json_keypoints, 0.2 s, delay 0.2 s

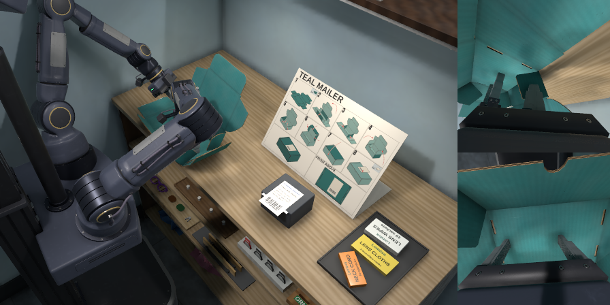R 440 9 15, 0 0 -100, 1 100 0, 100. L 491 162 69, 36 -54 -76, 83 55 0, 0. Base. Camera -42 -977 1043, 39 59 -71, 83 -56 -1
{"right": {"points": [439.8, 9.1, 134.7, 439.9, -51.1, 14.8, 440.6, 69.1, 14.7]}, "left": {"points": [448.1, 226.8, 160.4, 499.4, 167.8, 68.9, 482.7, 156.7, 68.8]}, "base": [0.0, 0.0, 0.000]}

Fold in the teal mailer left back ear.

{"right": {"points": [439.6, 8.9, 122.1, 439.0, -51.6, 2.4, 439.7, 68.7, 1.9]}, "left": {"points": [452.3, 181.6, 147.1, 505.1, 123.7, 55.6, 488.7, 112.3, 55.6]}, "base": [0.0, -0.1, 0.000]}
